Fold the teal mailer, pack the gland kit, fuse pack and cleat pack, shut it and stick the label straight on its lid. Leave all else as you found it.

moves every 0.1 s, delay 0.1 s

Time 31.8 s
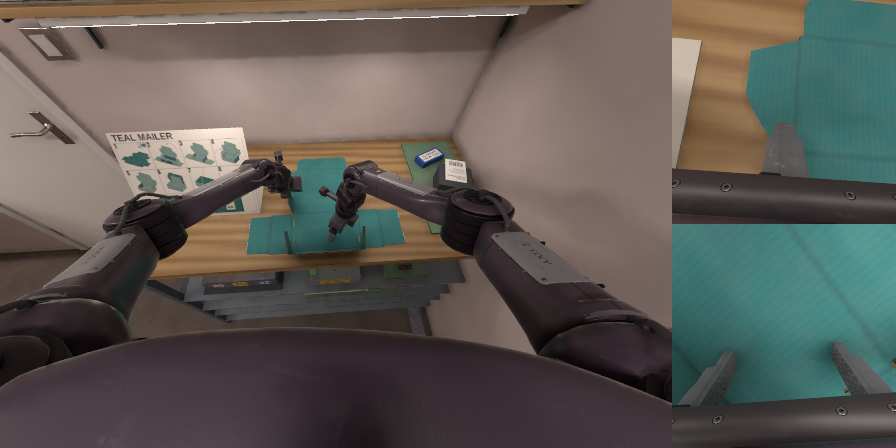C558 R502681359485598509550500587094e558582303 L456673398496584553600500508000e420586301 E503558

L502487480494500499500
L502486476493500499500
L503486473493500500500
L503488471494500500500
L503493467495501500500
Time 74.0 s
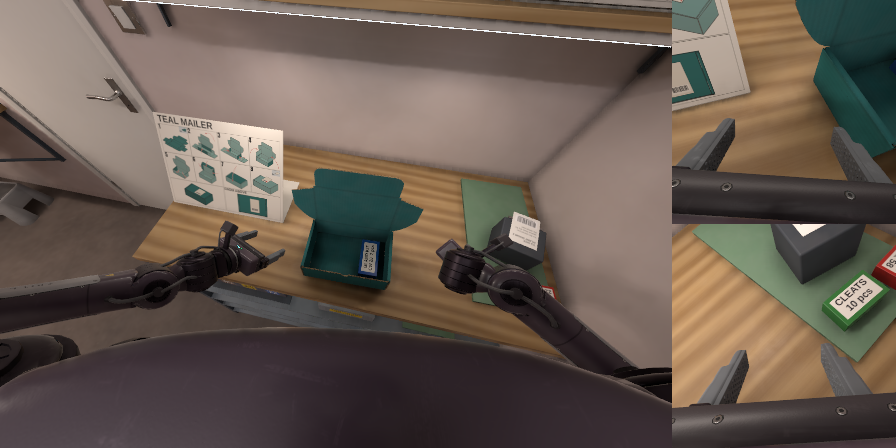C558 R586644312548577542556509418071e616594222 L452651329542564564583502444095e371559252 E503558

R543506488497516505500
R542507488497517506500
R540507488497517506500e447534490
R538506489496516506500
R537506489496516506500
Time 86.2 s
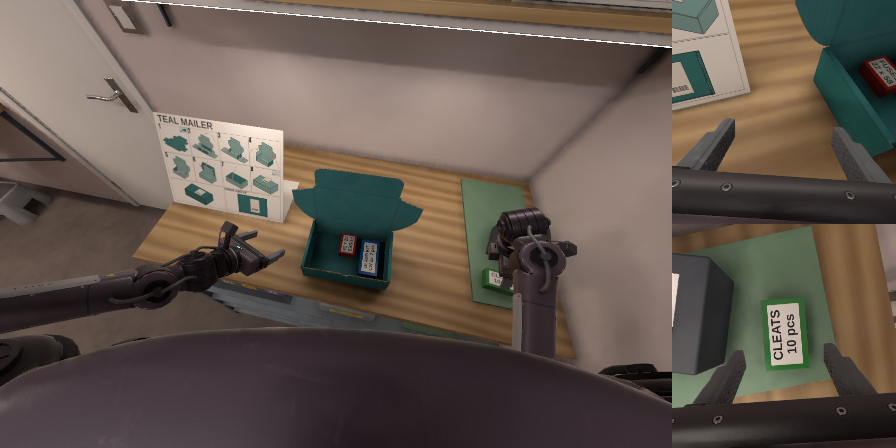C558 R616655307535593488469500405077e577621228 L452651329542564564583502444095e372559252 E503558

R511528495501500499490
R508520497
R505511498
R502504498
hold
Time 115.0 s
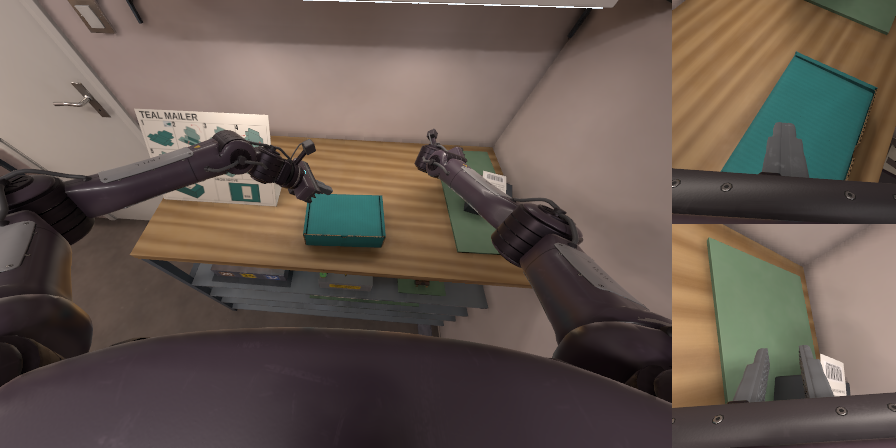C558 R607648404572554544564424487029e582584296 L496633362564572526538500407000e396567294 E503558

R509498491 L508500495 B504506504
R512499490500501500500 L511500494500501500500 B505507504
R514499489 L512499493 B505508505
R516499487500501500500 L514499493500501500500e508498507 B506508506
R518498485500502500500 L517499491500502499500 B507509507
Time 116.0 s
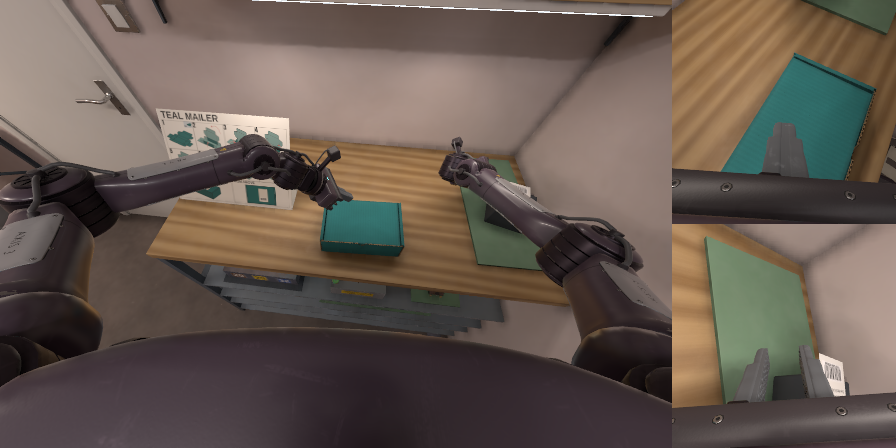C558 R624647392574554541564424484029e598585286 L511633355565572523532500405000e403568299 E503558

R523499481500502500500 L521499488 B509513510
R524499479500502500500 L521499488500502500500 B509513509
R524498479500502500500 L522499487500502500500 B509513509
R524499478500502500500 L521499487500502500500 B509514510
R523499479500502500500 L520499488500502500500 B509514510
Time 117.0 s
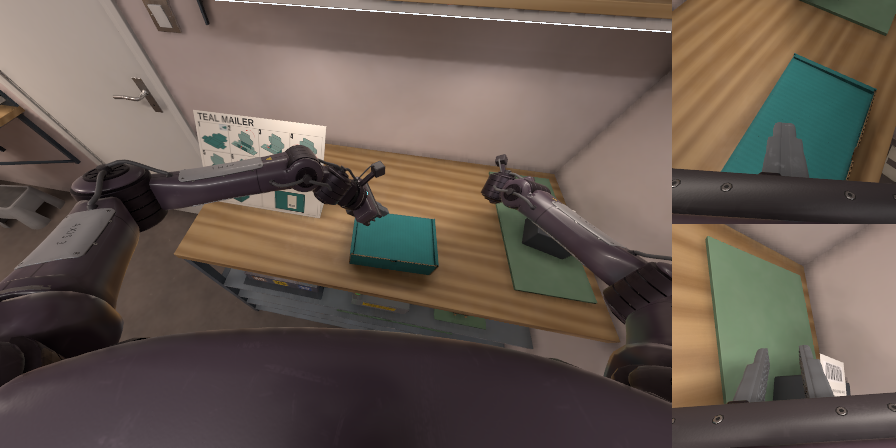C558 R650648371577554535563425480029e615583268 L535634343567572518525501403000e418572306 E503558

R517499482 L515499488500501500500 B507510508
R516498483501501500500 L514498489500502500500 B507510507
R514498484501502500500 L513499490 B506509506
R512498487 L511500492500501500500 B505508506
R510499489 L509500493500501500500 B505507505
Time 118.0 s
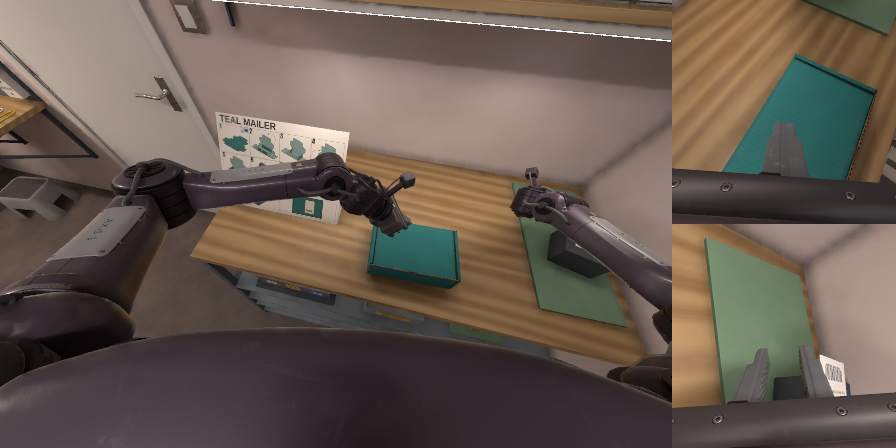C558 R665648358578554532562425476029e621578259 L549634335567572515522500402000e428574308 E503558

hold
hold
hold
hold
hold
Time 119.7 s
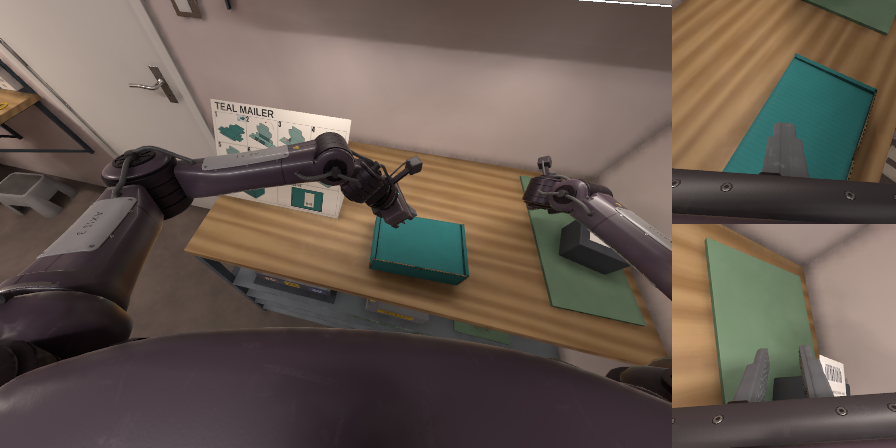C558 R665636358578554532562425476029e623574257 L549622335568572515521500402000e428568310 E503558

Re501516500 Le502510502
Re501516501 L499498499e502510503
Re501518501 Le503511503
Re501519501 Le503511503
Re500519501 Le503511503
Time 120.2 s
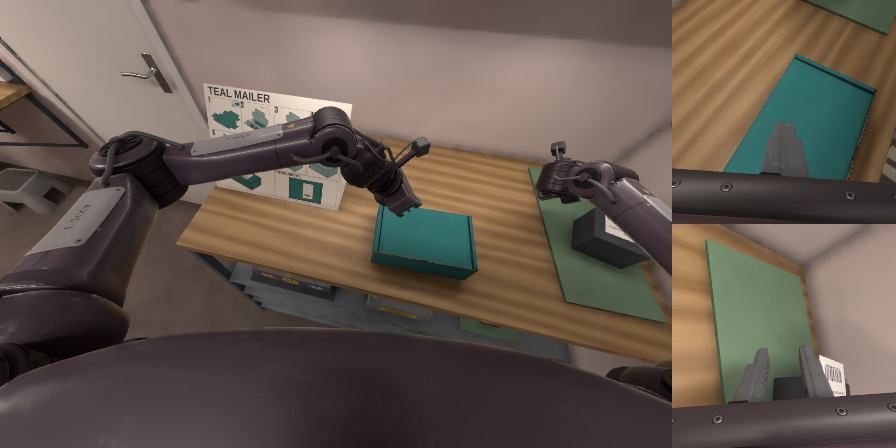C558 R665625358578554532562425477029e625571255 L549611335568572515521500402000e428563311 E503558

Re500518502 Le503510502
Re500518502 Le503510502
Re500518503 Le503510502
Re499519503 Le504510502
Re499518504 Le504509502
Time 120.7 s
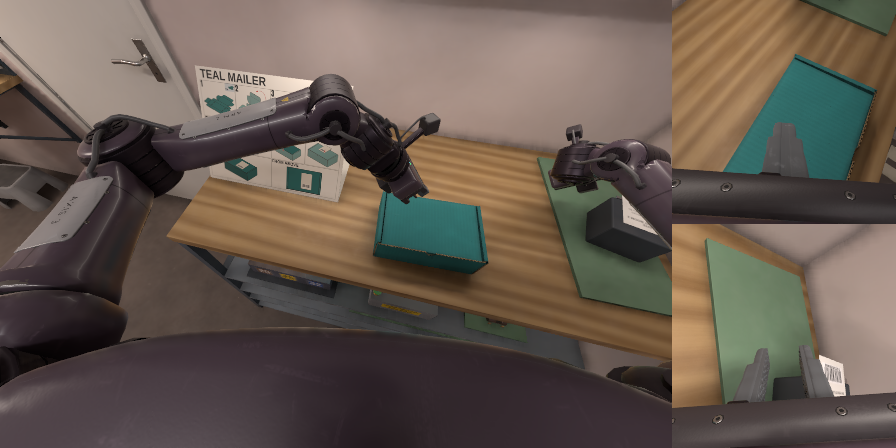C558 R665614358578554532562425476029e625569255 L549600335568572515521500402000e429557312 E503558

Re499519504 Le503509502
Re499519504 Le504510501
Re499518505 Le504509501
Re499518506 L499500499e504509501
R499499499e498520506 Le504509501
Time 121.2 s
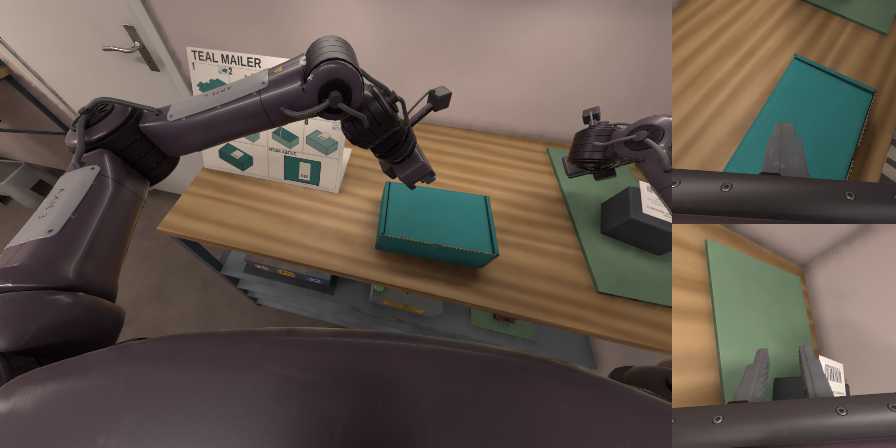C558 R665604358578554532562425477029e625568256 L549590335568572515521500402000e430552313 E503558

Re498517505 Le504508501
R499499498e499512505 Le503506501
Re499508504
hold
Re499505503 L499500499e502503500
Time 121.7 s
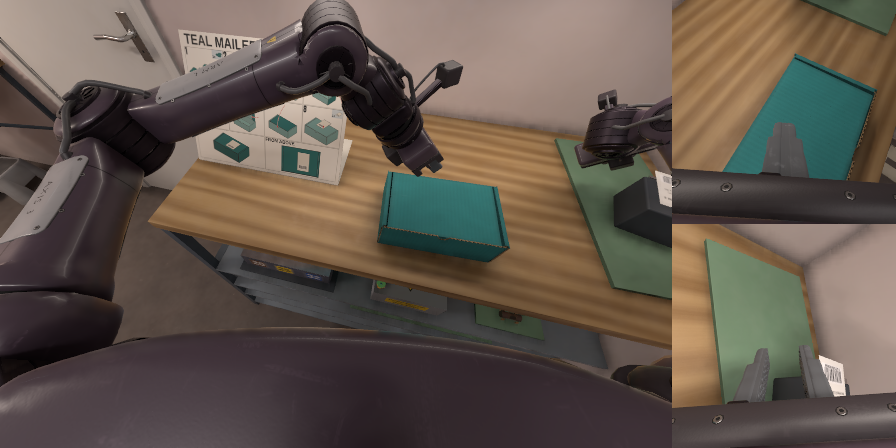C558 R665596358578554532562425476029e625569258 L549582335568572514521500402000e430548313 E503558

hold
hold
hold
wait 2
E487496
E459488
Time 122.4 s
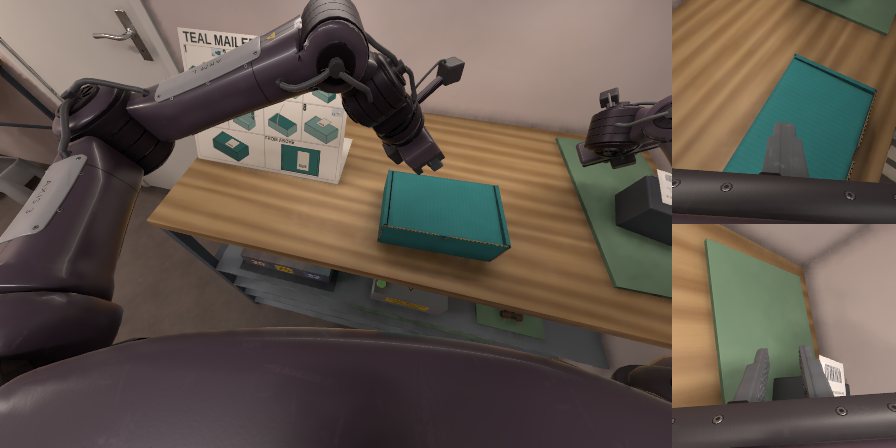C558 R665595358578554532562425476029e625569258 L549582335568572514521500402000e431548313 E503558

E425478
E396469
E380464
E382464
L499499498 E403471
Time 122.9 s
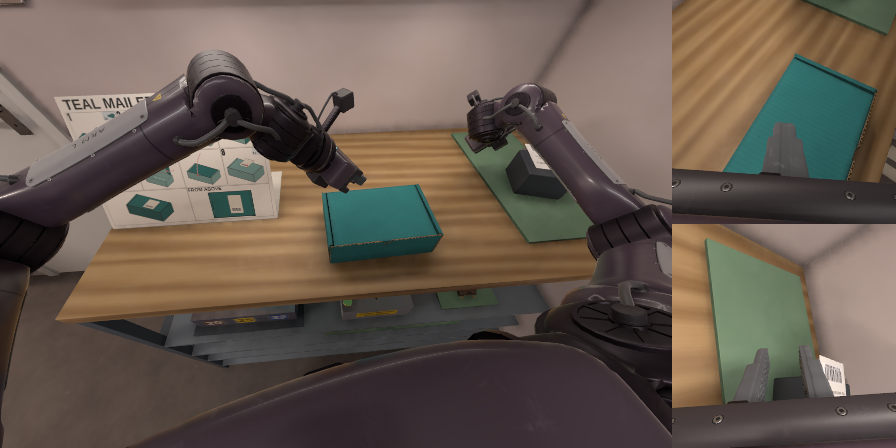C551 R604598411559554560566425502029e606571303 L506584344557572540557500418000e405550278 E480551

E437481
hold
hold
hold
hold
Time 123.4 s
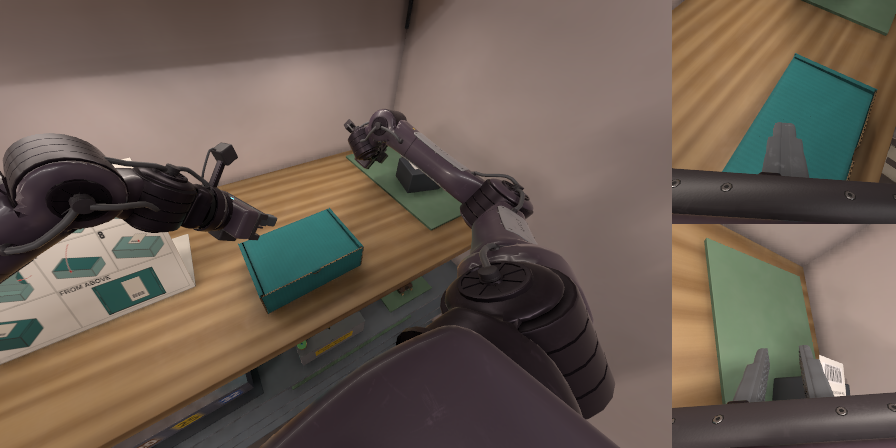C545 R537600434535554576561425525029e575573333 L467586338540572557582500443000e395552241 E460545

hold
hold
R504498500501503496500
R508497503501506492500
R509497505501509490500
R511497506502510488500
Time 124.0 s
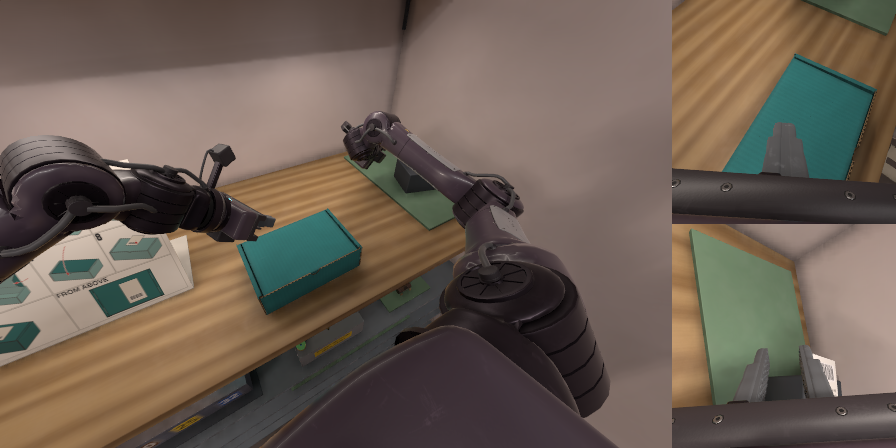C545 R538599436544550574557420521029e572574334 L467586337539572557582500443000e395552241 E459545

R511497505502510487500
R512497504502510487500
R511498503502511487500
R510499502502511487500
R508501501502510487500
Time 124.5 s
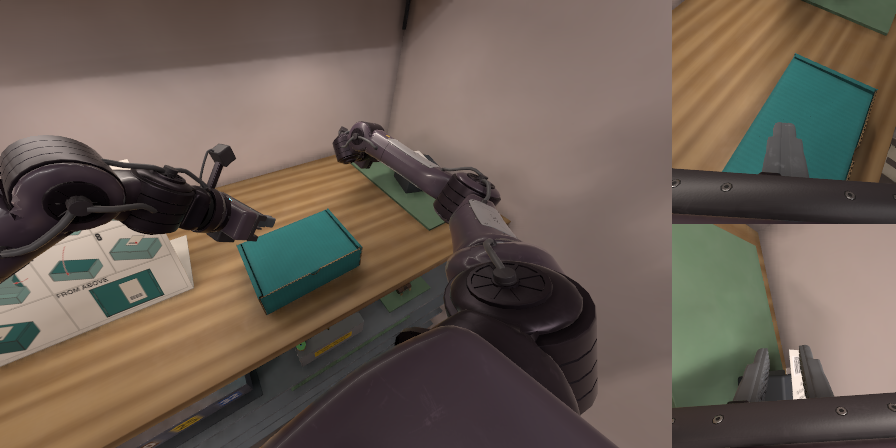C545 R544599439569535564539408508029e564572338 L467586337539572557582500443000e395552241 E459545

R508502500502510487500
R507503498502510487500
R507504497502510487500
R506506497502510487500
R505506497502510488500
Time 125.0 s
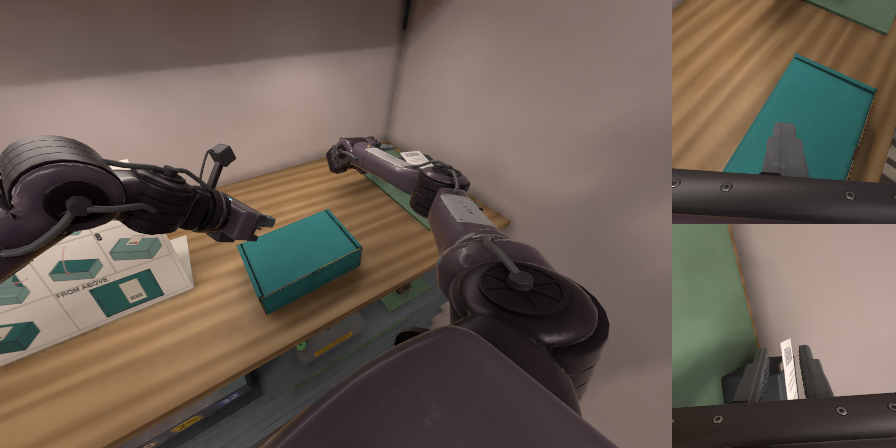C545 R549601440586513550515401500029e551570342 L467586337539572557582500443000e395552241 E459545

R504505496502508490500
R503503496501506493500
R502501496500503496500
hold
hold
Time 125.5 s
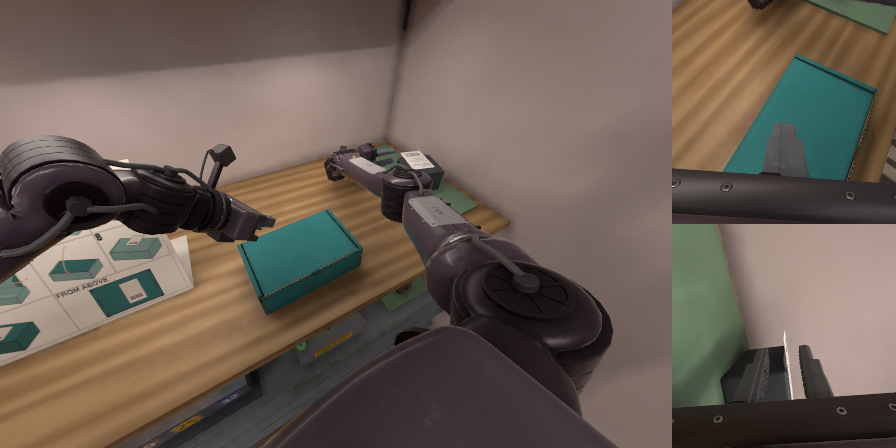C545 R550604439592499539501400497029e535572342 L467586337539572557582500443000e395552241 E459545

R500499497500500500500
hold
R506498499
R519498504
R526498506501499500487
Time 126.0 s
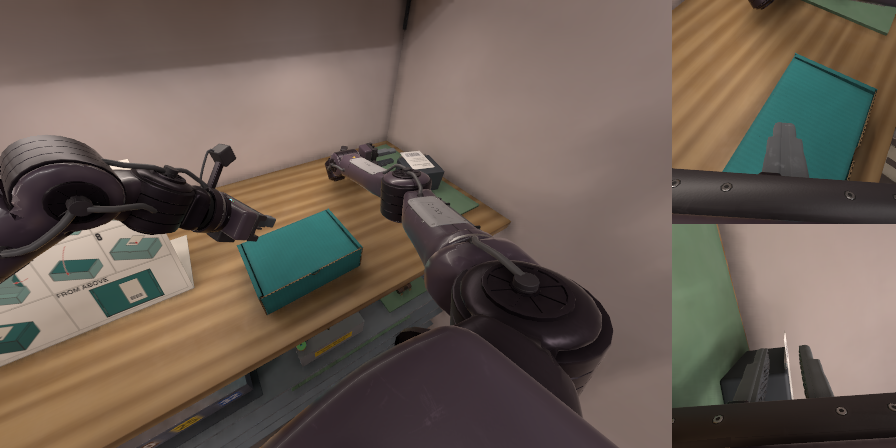C545 R552604440592499539501400497029e535572342 L467586337540572557582500443000e395552241 E459545

R523498506
R516498503
hold
R501497497
R500498497500500500484
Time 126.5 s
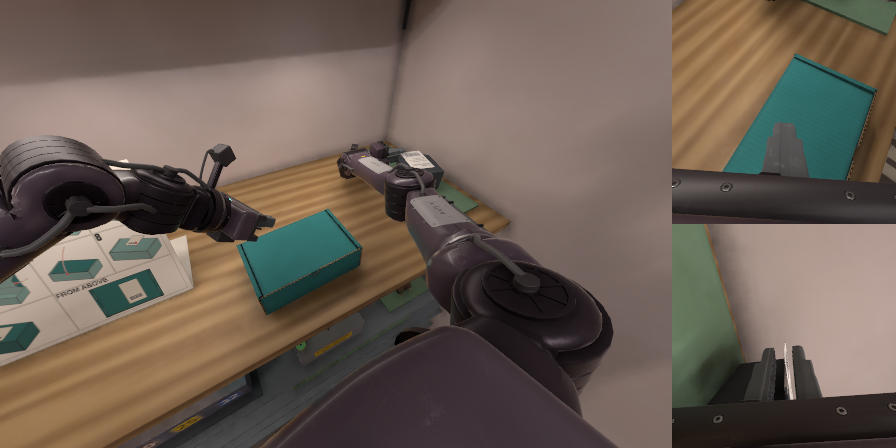C545 R561604444592499540501400496016e537572342 L467586337539572557582500443000e395552241 E459545

hold
R500498496
hold
hold
R500496496
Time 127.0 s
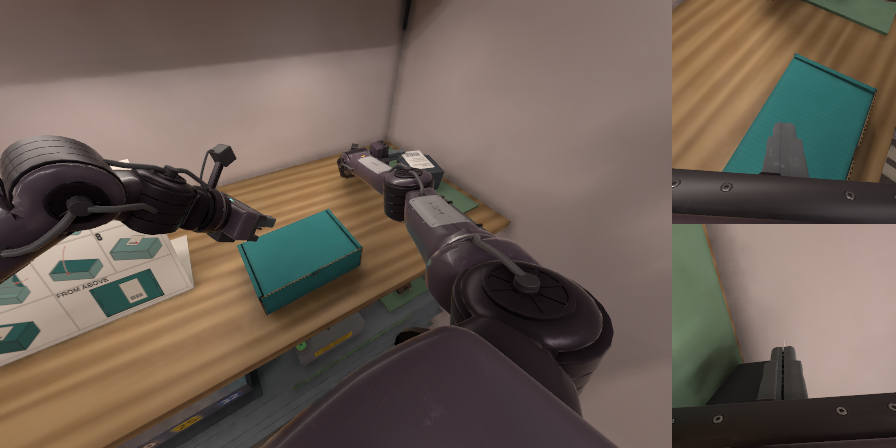C545 R561603444592499540500400496000e536572342 L467586337539572557582500443000e395552241 E459545

R500492496
R501483495
R501475493
R502468490
R502462487
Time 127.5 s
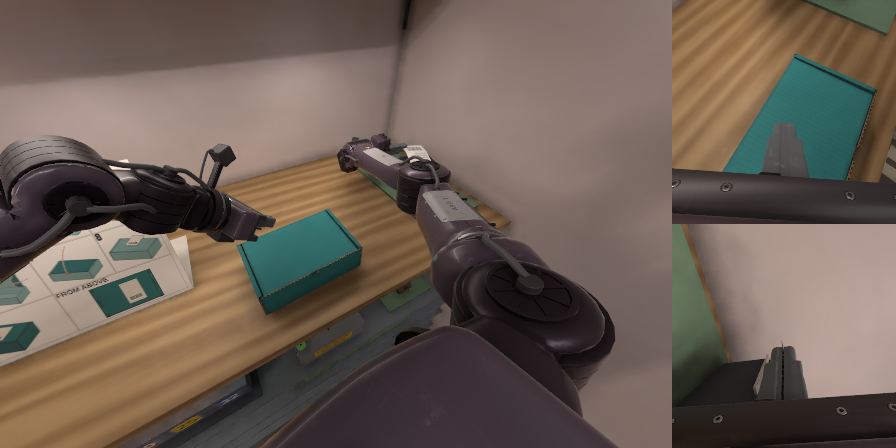C545 R561596443592499540501400496000e543568343 L467586337539572557582500443000e395552241 E459545

R504460483
R503462481499499500500
R497477487497494502500
R490494495494488504500
R486502498492485505500
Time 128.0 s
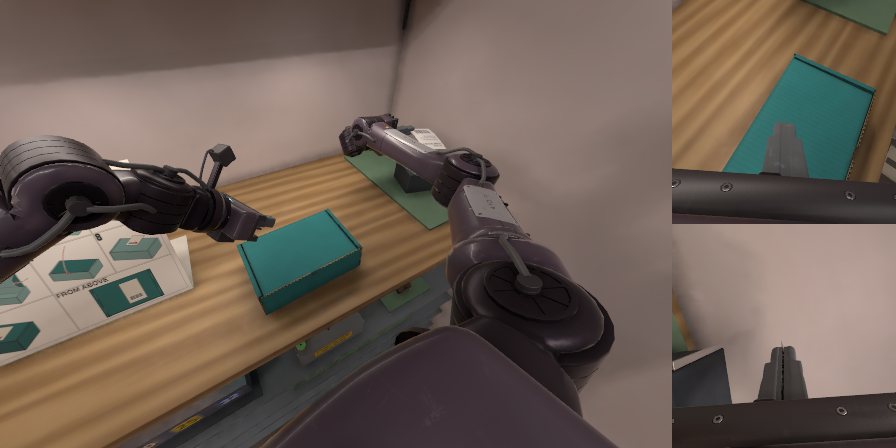C545 R560579437588503547503400500000e560564341 L467586337539572557582500443000e395552241 E459545

R485502498492484506500
R485501498492484506500e512501495
R485501497492485505500
R485502497492485506500
R485502497492484506500
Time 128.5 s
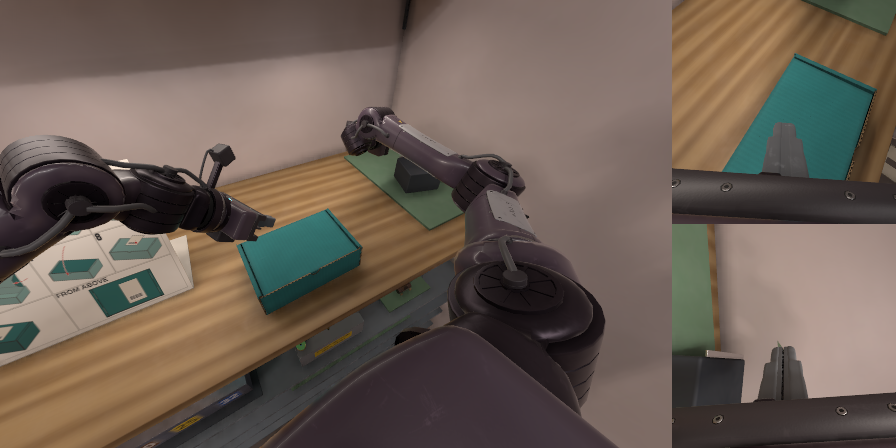C545 R552581437570520569511402518000e570565337 L467586337540572557582500443000e395552241 E459545

R484501496492484506500
R484500495492484506500
R484500494492484506500
R484499494493484505500
R482499493494484504500
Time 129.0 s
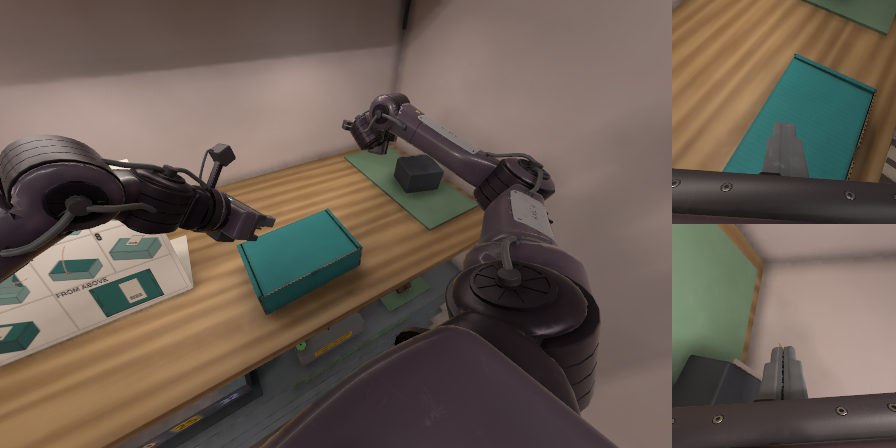C545 R543582435543538582513408536000e578562333 L467586337539572557582500443000e395552241 E459545

R481498491496484503500
R479497490497483503500
R478497488496482503500
R479496487496481503500
R479496486497482503500
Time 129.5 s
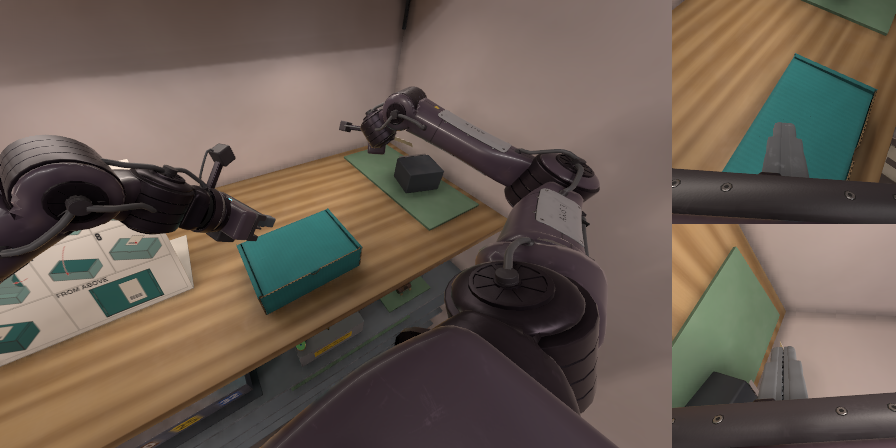C545 R532582430513547587505412547000e587557328 L467586337539572557582500443000e395552241 E459545

R479496485497482502500
R479496484496481502500
R480496483496481503500
R480496482497482503500
R480496481497482503500
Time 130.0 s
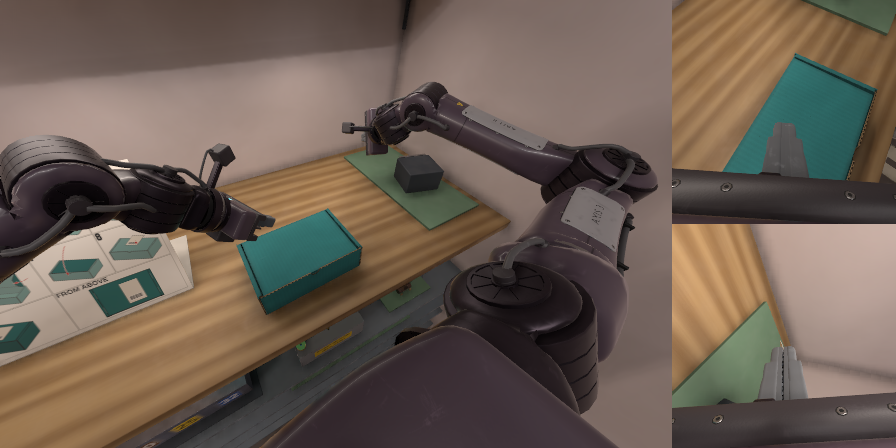C545 R521580422480552583491415552000e595551321 L466586338539572557582500443000e395552241 E459545

R481496480496482503500
R481497479497482503500
R482498478498482503500
R482499477499482504500
R482499476500482505500
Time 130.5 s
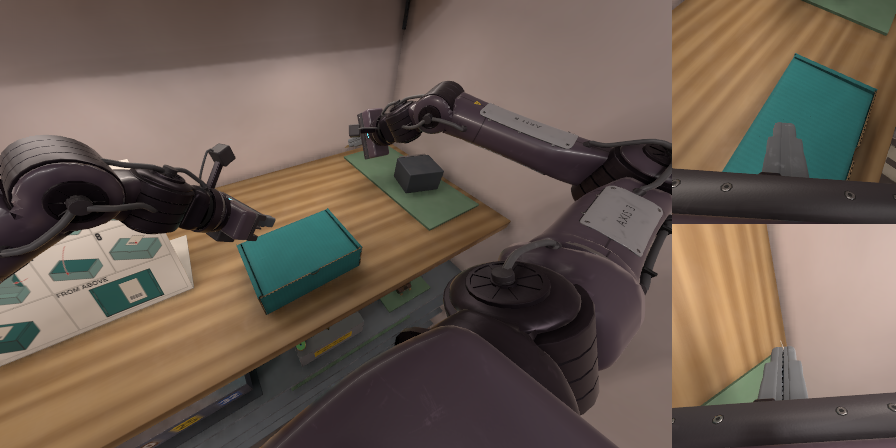C545 R510579412451555568478417551000e600546315 L466586338539572557582500443000e395552241 E459545

R482499474501481505500
R484500474501481504500e505500493
R485501473501482504500
R485501473501482505500
R486503472500482504500
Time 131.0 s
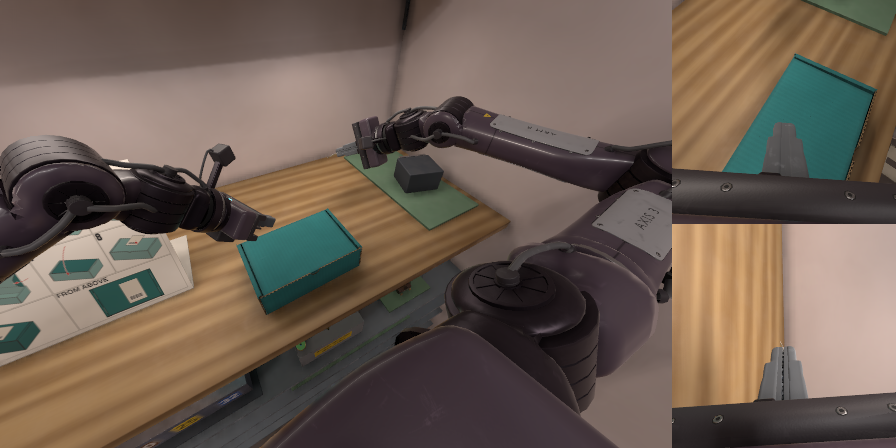C545 R501580398426549547469414541000e603543309 L466586338539572557582500443000e395552241 E459545

R488502471500482504500
R489503471500481505500
R490503471501481505500
R491504471501482504500
R492504470500482504500
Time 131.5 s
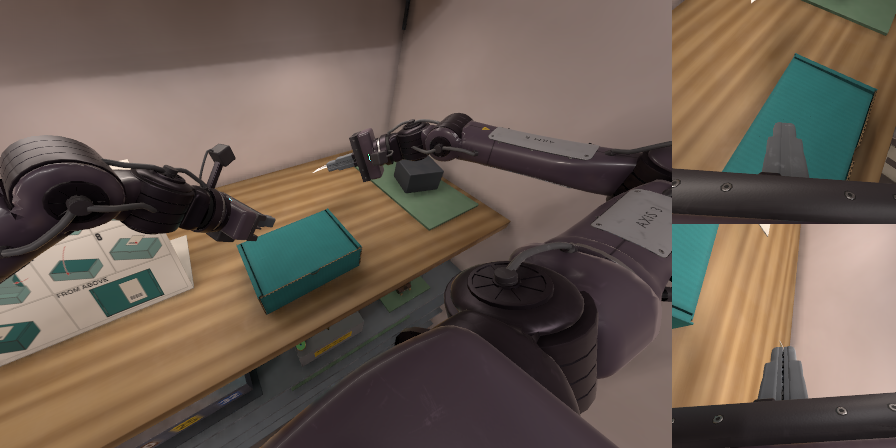C545 R495582383411541519464411528000e604542308 L466586338539572557582500443000e395552241 E459545

R493503470501482506500
R495503470501483508500
R497503470501484509500
R497503470501484509500
R498503470501483509500
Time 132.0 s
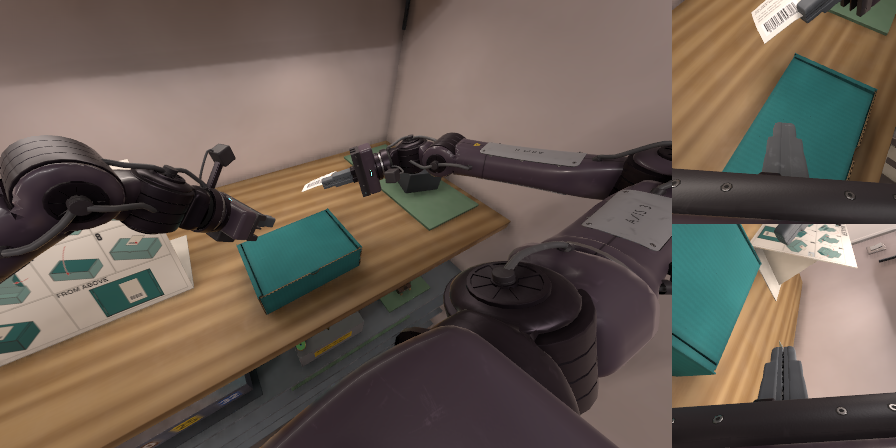C545 R492584367405529489469406516000e604543309 L466586338539572557582500443000e395552241 E459545

R499503470502483509500
R500503470502484509500
R502503470501484509500
R503503470501483509500
R503503470501483509500
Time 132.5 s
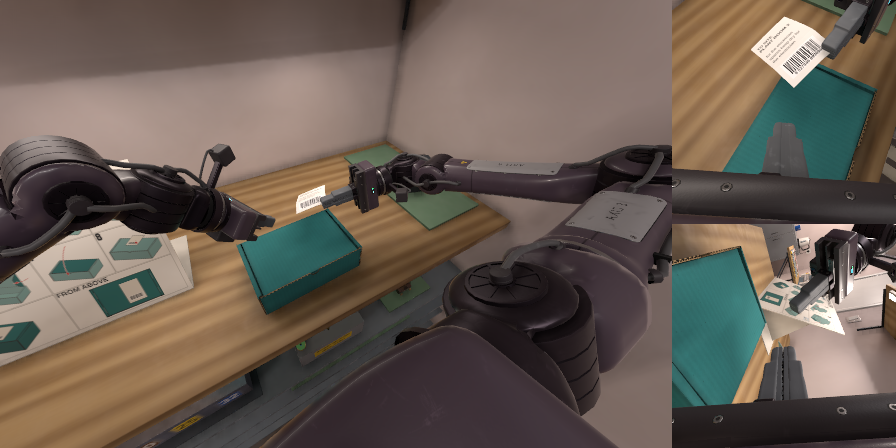C545 R492586351409514460483402505000e602546312 L466586338539572557582500443000e395552241 E459545

R503504470501483508500
R503504471502484508500
R504502473502485508500 L498499495
R504502477501488507500 L496499492
R502501486500493504500 L496498494501501500500
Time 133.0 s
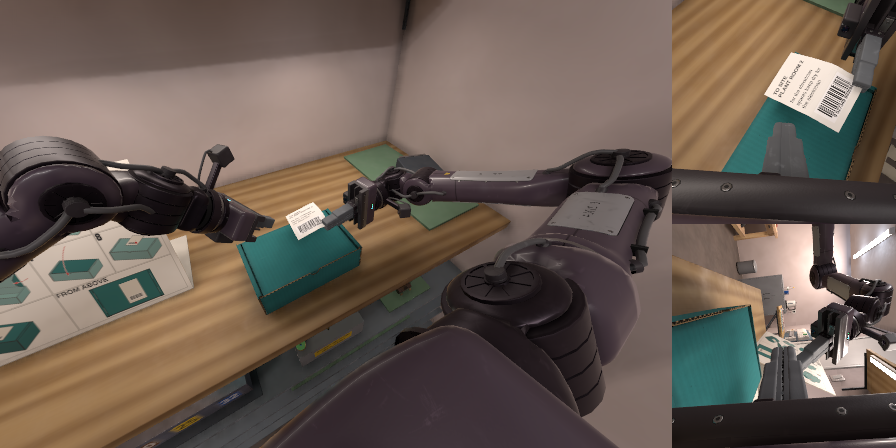C545 R494589336425501434499400500000e598550317 L466586336539572557582500443000e394552240 E459545

R501500494500497501500
hold
R500499499
R500500499 L502501500
R501508501499498500500 L508505506
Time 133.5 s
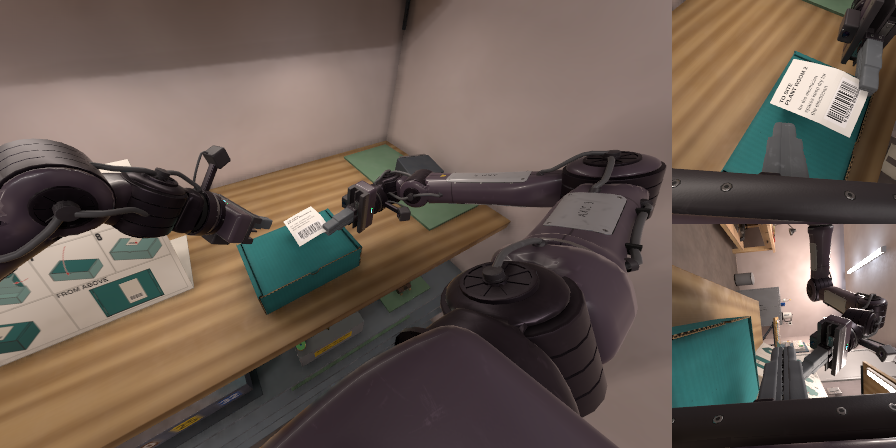C545 R495589335427500432500400500000e597551318 L465585336540572557582500442000e394552239 E459545

R502517503498497499500 L515511514
R501519503497498497500 L522517522
R501516500495499497500 L526519525
R501512498495500497500 L525518523500499499500
R500508497497500497500 L521516518500499499500
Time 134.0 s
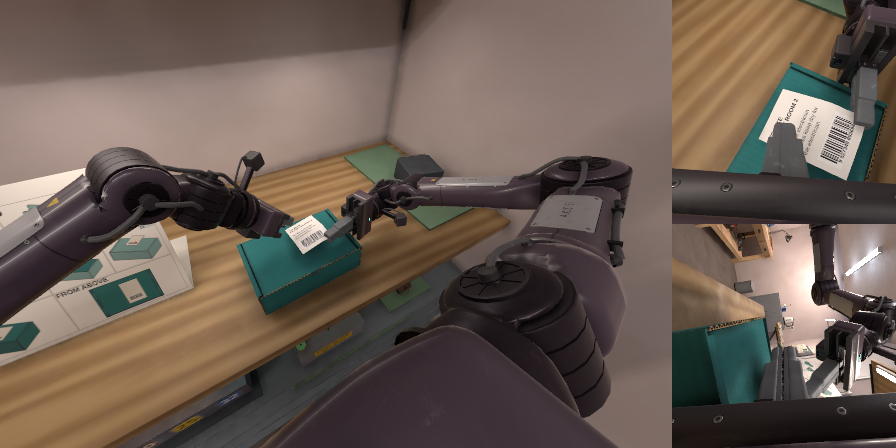C545 R495598336429498430496400507000e594555321 L476594347540572556582500442000e401555248 E459545

L512520509
L504524502
R500498498500501500500 L499521499e501509500
R500497498499501500513 L499514498
L499507498
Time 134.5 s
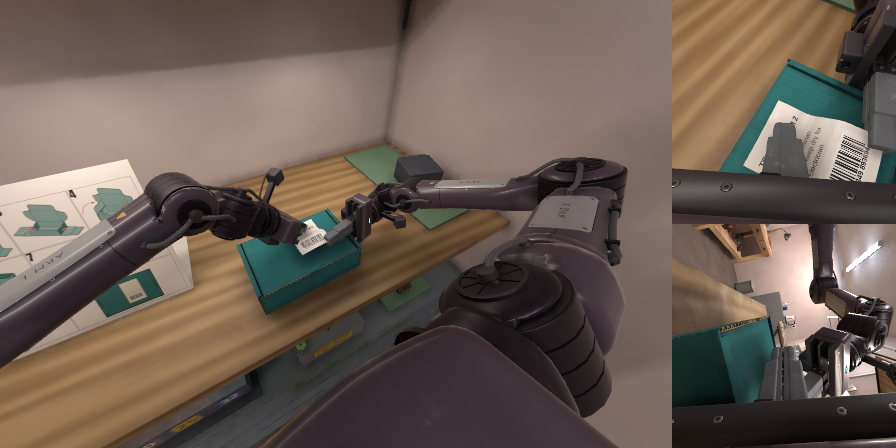C545 R495599336428498430494401509000e594555322 L480604351541572557582499443000e407560253 E459545

L499507498
hold
R500499501
R503499506
R506499510
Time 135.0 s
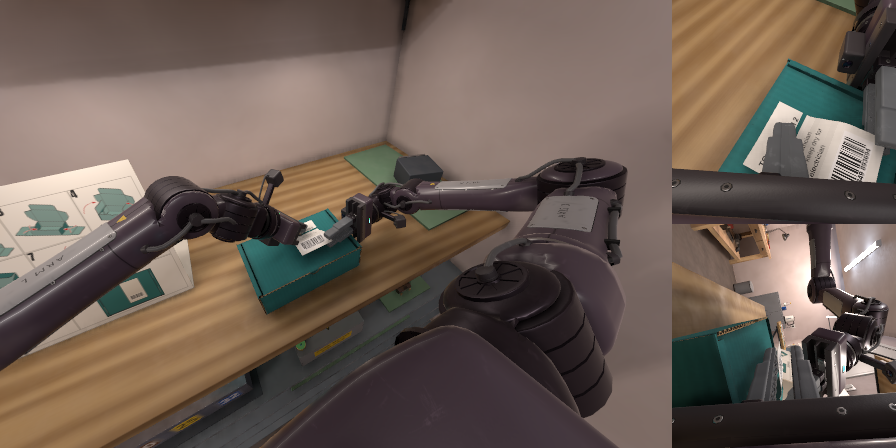C545 R495599337428497430495401509013e594556323 L480604352541571558582500443000e406560253 E459545

R508499511
R507498510 L500505499
R506498509 L503498504
R505498509e493503507 L506491509
R504496509e492502509 L509493512
